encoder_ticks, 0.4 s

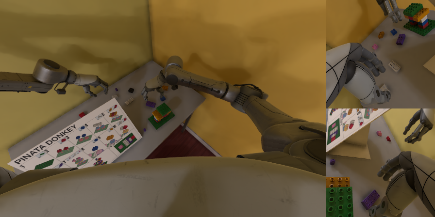R joints 46 32 -56 111 67 -67 -17, 527 23 141, -1 0 -100, -1 100 0, 69, tips 12 8 134, 26 94 136, 7 94 136, -11 44 71. L joints 79 80 -121 100 -19 21 88, 556 329 170, 0 0 -100, -44 90 0, 42, tips 14 -22 134, 26 -80 135, 7 -80 135, -11 -43 71. Torso joints 791. Base. Camera 122 -3 712, 49 -4 -87, -7 -100 0
2566,2408,1413,3308,2816,1288,1855,69,12,8,134,26,94,136,7,94,136,-11,44,71,2951,2954,677,3181,1828,2287,3048,42,14,-22,134,26,-80,135,7,-80,135,-11,-43,71,791,0,0,2048

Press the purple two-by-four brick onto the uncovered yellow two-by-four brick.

2514,2349,1403,3226,2627,1340,2008,69,11,9,134,26,94,136,7,94,136,-11,44,71,2951,2954,677,3181,1828,2287,3048,42,14,-21,134,26,-80,135,7,-80,135,-11,-43,71,791,0,0,2048
